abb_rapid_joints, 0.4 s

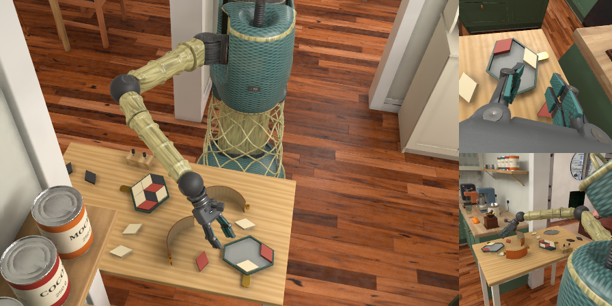R joints 105 39 69 82 112 37 -13, 983 -132 991, 47 51 -72, 73 -68 1, 52. Torso joints 583. Camera 1868 -182 2456, -66 4 -75, 0 100 5
MoveAbsJ [105.1,39.0,68.8,81.7,112.0,37.1,-12.7], vmax, fine, tool0;
g_MoveTo 52.0;
Set_torso [582.7];

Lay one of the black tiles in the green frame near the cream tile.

MoveAbsJ [111.6,48.5,62.7,91.7,107.5,35.6,-4.5], vmax, fine, tool0;
Set_torso [584.2];
